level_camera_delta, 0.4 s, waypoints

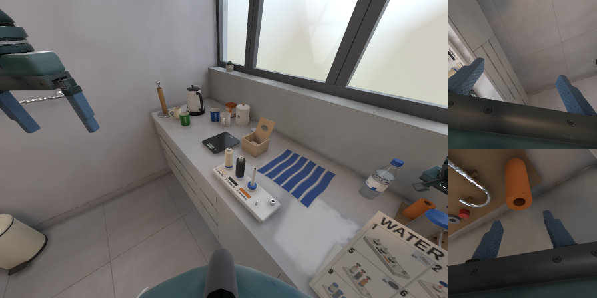R 765 463 315, 49 86 12, -25 1 97, 62. L -321 145 260, 0 100 0, -100 0 -1, 110. Base. Camera 606, 0 62 79, 100 0 0

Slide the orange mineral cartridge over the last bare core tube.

R502554502501500500500 L500500500 B500500500
